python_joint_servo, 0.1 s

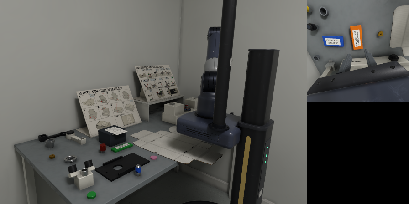R joints 62 51 76 0 53 106, 299 -454 927, 0 0 -100, -21 98 0, 41. Torso joints 571. Base. Camera -442 996 1265, 66 -72 -22, -74 -68 2
arm.servo_j([1.085, 0.890, 1.334, -0.002, 0.918, 1.846])
arm.gripper.move(0.041)
torso.move(0.571)
base.move(0.000, 0.000, 0.000)

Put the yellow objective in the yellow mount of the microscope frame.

arm.servo_j([1.187, 0.917, 1.288, -0.003, 0.936, 1.581])
